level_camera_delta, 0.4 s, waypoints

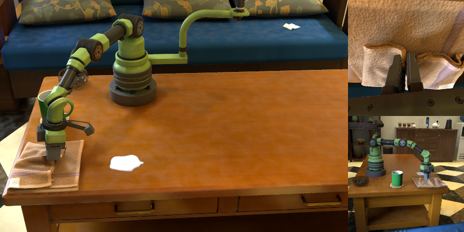R -351 829 1064, -16 99 -6, 33 0 -95, 8. Camera 866, 1 54 84, 100 -1 0

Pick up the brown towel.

R526495497503510493499
